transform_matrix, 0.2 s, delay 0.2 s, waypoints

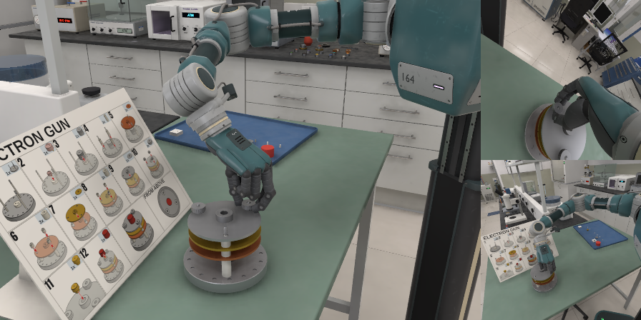R 476 0 121, 0 1 -100, -57 82 1, 20, tips 14 26 124, 24 60 126, 7 63 125, -10 40 66, -21 40 59. Base. Camera 805 635 523, -40 -82 -41, -90 44 -1
matrix: -0.819 -0.574 -0.002 0.476 -0.574 0.819 0.006 0.000 -0.002 0.006 -1.000 0.121; gripper: 0.020; thumb: 0.014 0.026 0.124; index: 0.024 0.060 0.126; middle: 0.007 0.063 0.125; ring: -0.010 0.040 0.066; little: -0.021 0.040 0.059
base: 0.000 0.000 0.000

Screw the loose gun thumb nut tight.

matrix: -0.995 0.101 0.001 0.476 0.101 0.995 0.008 -0.001 0.000 0.008 -1.000 0.120; gripper: 0.002; thumb: 0.017 0.045 0.119; index: 0.023 0.053 0.123; middle: 0.006 0.052 0.121; ring: -0.010 0.040 0.062; little: -0.021 0.040 0.056
base: 0.000 0.000 -0.001
